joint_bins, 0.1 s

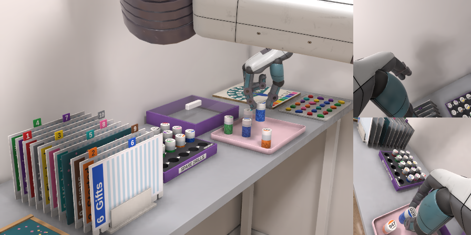R joints 103 70 -82 115 76 -50 11, 680 -278 929, 0 0 -100, 80 60 -1, 9, tips 21 37 153, 23 78 154, 9 55 79. L joints 122 24 -55 85 58 -105 47, 832 66 1325, 0 0 -100, -100 0 0, 119, tips 22 14 152, 30 -130 154, 6 -130 154. Torso joints 429. Camera 145 890 1325, 54 -78 -33, -82 -57 0

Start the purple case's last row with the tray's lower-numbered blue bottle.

129 119 127 126 123 126 136 0 128 128 128 128 128 128 128 128 128 128 128 128 128 128 128 128 255 128 128 128 128 128 128 128 128 128 128
